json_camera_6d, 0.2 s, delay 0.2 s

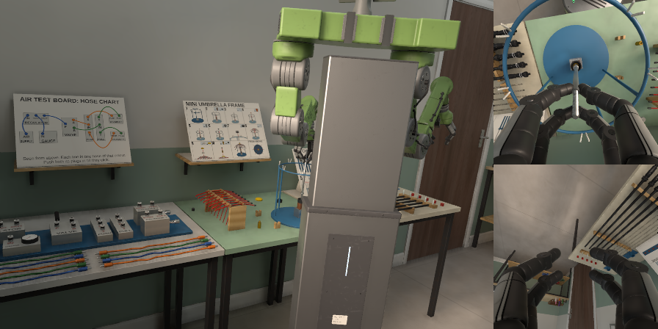R 846 -109 1679, 25 81 54, -85 -9 53, 39, tips 18 -28 147, 18 27 146, -18 27 146, -18 -27 146. L 270 -24 1807, -7 97 22, -94 1 -35, 3, tips 19 9 146, 18 -10 146, -18 -4 145, -18 5 145. Base. Camera 639, 7 -97 -22
{"right": {"position": [0.846, -0.109, 1.679], "rotation": [-0.473, 0.584, -0.659, -0.845, -0.091, 0.526], "gripper": 0.039, "thumb": [0.018, -0.028, 0.147], "index": [0.018, 0.027, 0.146], "middle": [-0.018, 0.027, 0.146], "ring": [-0.018, -0.027, 0.146]}, "left": {"position": [0.270, -0.024, 1.807], "rotation": [0.346, 0.231, -0.909, -0.935, 0.012, -0.353], "gripper": 0.003, "thumb": [0.019, 0.009, 0.146], "index": [0.018, -0.010, 0.146], "middle": [-0.018, -0.004, 0.145], "ring": [-0.018, 0.005, 0.145]}, "base": [0.000, 0.000, 0.000]}

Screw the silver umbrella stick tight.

{"right": {"position": [0.846, -0.109, 1.679], "rotation": [-0.473, 0.584, -0.659, -0.845, -0.091, 0.526], "gripper": 0.039, "thumb": [0.018, -0.028, 0.147], "index": [0.018, 0.028, 0.147], "middle": [-0.018, 0.028, 0.147], "ring": [-0.018, -0.028, 0.147]}, "left": {"position": [0.282, -0.023, 1.807], "rotation": [-0.340, 0.185, -0.922, -0.938, -0.136, 0.318], "gripper": 0.000, "thumb": [0.019, -0.023, 0.124], "index": [0.018, 0.034, 0.112], "middle": [-0.018, 0.037, 0.110], "ring": [-0.018, -0.036, 0.111]}, "base": [0.000, 0.000, 0.000]}
